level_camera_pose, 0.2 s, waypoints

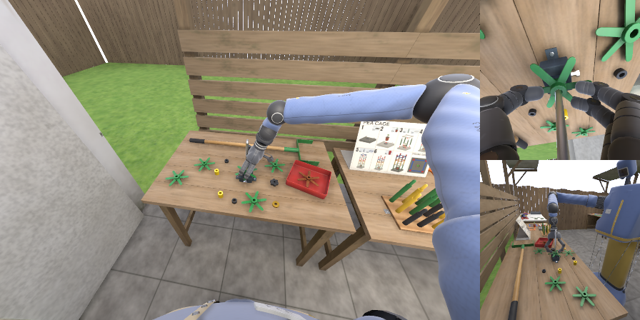R 31 622 578, -32 95 4, -39 -10 -92, 48, tips 0 -38 159, 15 34 160, -15 30 160. Base. Head 1 43. Camera 689, 0 69 73, 100 0 0
R508655394468595504461490408048t500500500i500500500m500500500 B500500500 E500500

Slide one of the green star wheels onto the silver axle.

R510651394468595503464490407040t500506499i500496500 E499500
